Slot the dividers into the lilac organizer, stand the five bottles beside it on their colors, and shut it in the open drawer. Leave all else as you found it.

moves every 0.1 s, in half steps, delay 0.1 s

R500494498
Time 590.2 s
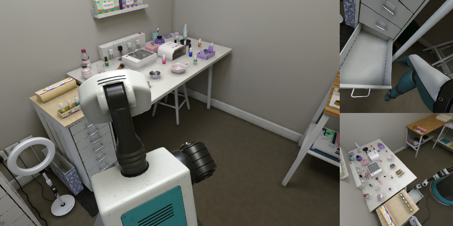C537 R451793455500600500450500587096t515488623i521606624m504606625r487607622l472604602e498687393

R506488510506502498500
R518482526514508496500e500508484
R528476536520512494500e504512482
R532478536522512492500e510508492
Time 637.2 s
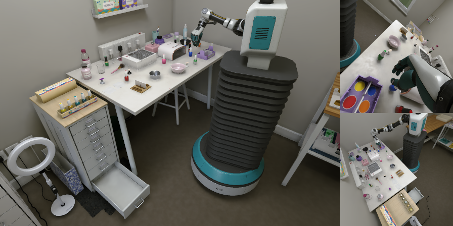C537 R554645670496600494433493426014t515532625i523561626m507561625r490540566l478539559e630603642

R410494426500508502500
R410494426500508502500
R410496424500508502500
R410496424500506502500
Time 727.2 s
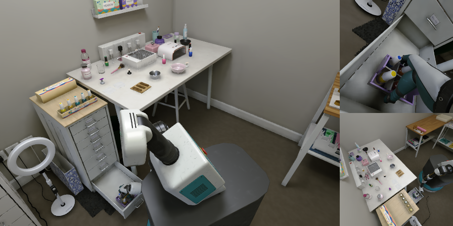C537 R424841450503600501422501563096t516484621i521610622m504610624r487611619l473605602e486727432

R502440500l499503498
R502424500500498500500
R502414500
R502408500l500501499
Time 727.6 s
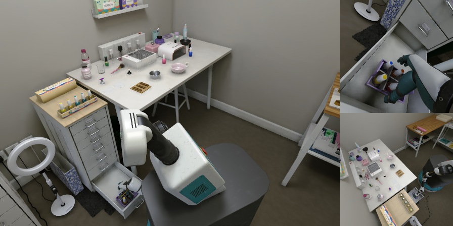C537 R424829451503600500422502562096t516484621i521610622m504610623r487611619l472607600e497725437

R502410498500498500500
R522424496500488498500
R544442496500476494500
R564466494500468492500l500502499
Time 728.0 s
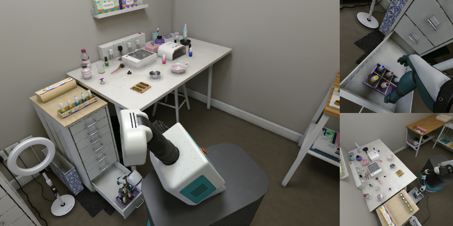C537 R427813450504600501418503558096t516484621i521610622m504610623r487611619l473605602e509718446

R572484492498464492500
R578496494498462490500
R578498494498462490500l499502498
R576498492498462490500
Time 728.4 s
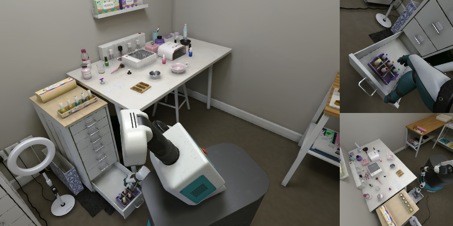C537 R442810449510599502407509535096t516484621i521610622m504610623r487611619l473607600e519710453

R578498492498462490500l499502498
R578498492496460490500
R578498494496462492500
R578498494498462492500
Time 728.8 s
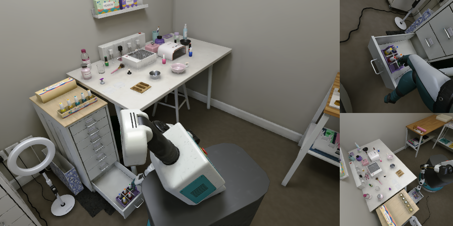C537 R458810447516599504402516508096t516484621i521610622m504610623r487611619l472606601e527703456

R578498492498462490500
R578498490498462490500
R578498492498462490500
R576502494498462490500
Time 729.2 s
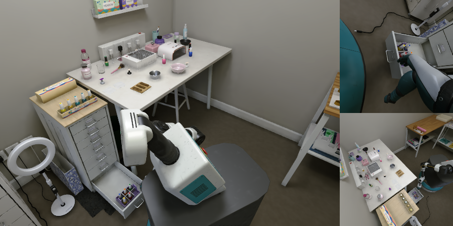C537 R472810446521598507403521485096t516484621i521610622m504610623r487611619l472606601e534696457

R570508494498462490500
R550532500500466492500
R524556506500474494500
R502568510500482496500
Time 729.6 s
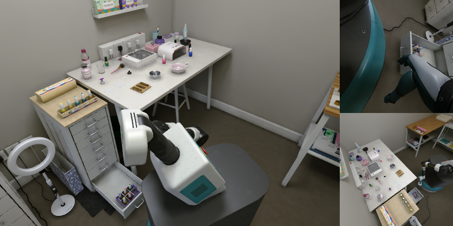C537 R486815446524596513413527459096t516484621i521610622m504610623r487611619l472606601e538694455

R492564510500488496500
R492540506502492498500
R496514502l499504498
hold
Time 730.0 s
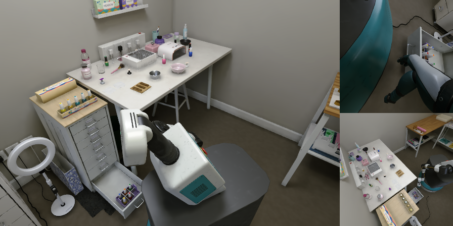C537 R485826447525596514417529453096t516484621i521610622m504610623r487611619l472606601e531703452

hold
R488496506500510500500l500499500
R476496514500520500500
R466496518500526500500
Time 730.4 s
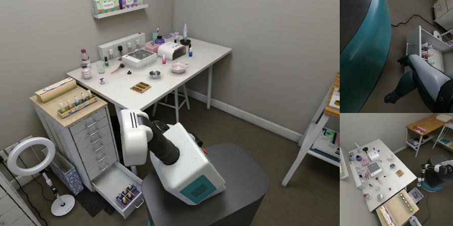C537 R484826448526596514415529456096t516484621i521610622m504610623r487611619l472608599e531703452

R462496520500528500500
R454496522500532500500
R446498526500536500500l497500501
R440498532500540500500l496500501
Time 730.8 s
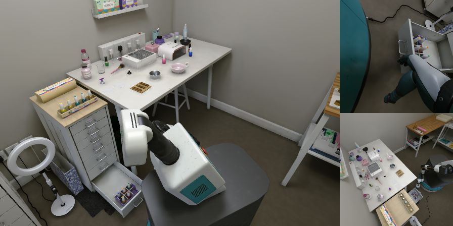C537 R476826452529595508408530474096t515484621i521610622m504610623r488611619l476606600e527705453

R436498532500542502500l495501500
R434496534500544500500l493505498
R432496534500544500500
R432496534502542500500l492507497
